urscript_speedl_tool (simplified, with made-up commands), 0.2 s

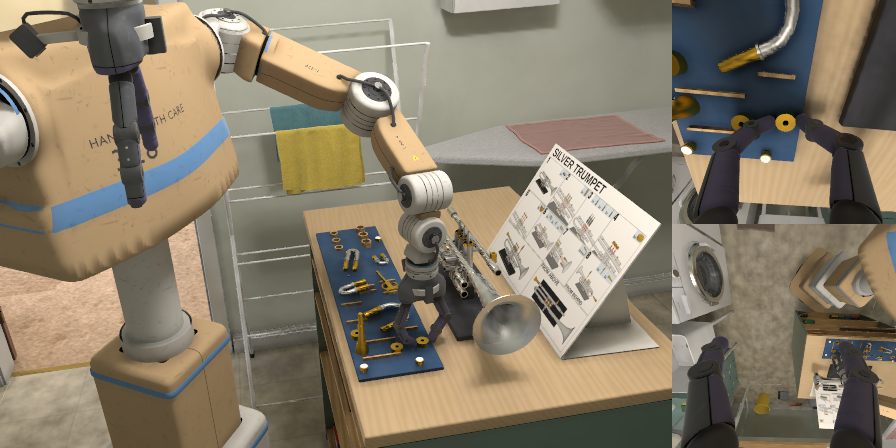R -200 215 595, 0 100 0, -17 0 99, 126, tips 0 -74 146, 0 74 147. L 120 761 1025, -1 100 0, 96 0 29, 22, tips 0 21 146, 0 -17 145. Base. Camera 784, -3 44 90, 100 6 0

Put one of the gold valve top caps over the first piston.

right: speedl(in_tool([-0.003, 0.000, 0.000, 0.00, 0.00, 0.00]), a=5)
right: rq_move(0)
right: set_thumb([0.000, 0.000, 0.000])
right: set_index([0.000, 0.000, 0.000])
left: speedl(in_tool([0.000, 0.002, 0.001, 0.00, 0.00, 0.00]), a=5)
left: rq_move(244)
left: set_thumb([0.000, -0.012, -0.005])
left: set_index([0.000, 0.019, -0.006])
set_base([0.000, 0.000, 0.00])
